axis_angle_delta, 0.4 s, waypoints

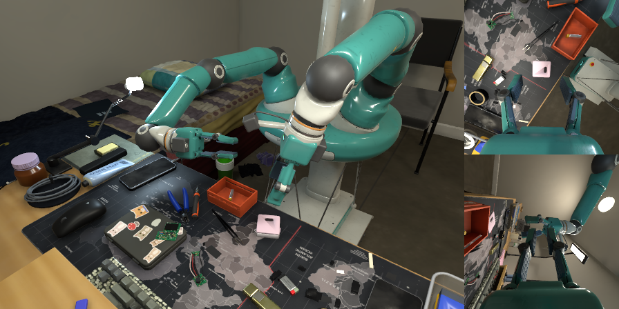R 615 24 142, -22 97 10, -33 -17 93, 20. L 651 168 121, 15 -27 -95, -87 -49 0, 68. Camera 1074 398 503, -66 -53 -54, -61 79 -2

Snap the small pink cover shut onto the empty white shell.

done
